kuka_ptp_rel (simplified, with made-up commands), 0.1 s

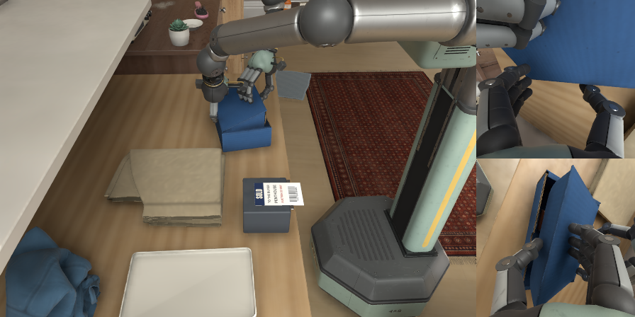R joints 70 38 -75 112 -68 -22 120, 544 -24 111, 29 39 -87, 77 45 46, 40, tips 0 -30 145, 23 29 147, 0 28 146, -23 28 147. L joints 96 12 -120 66 -36 32 60, 661 -23 93, -2 -51 -86, 14 85 -51, 79, tips 0 50 145, 23 -48 147, 0 -48 147, -23 -48 147. Torso joints 732. Base. Camera 621 1012 721, -2 -77 -64, -100 3 -1

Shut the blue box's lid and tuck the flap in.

R: PTP_REL {A1 0.10, A2 -0.45, A3 -0.45, A4 0.23, A5 -0.56, A6 -0.92, A7 0.43}
R: GRIP(25.6)
L: GRIP(77.6)
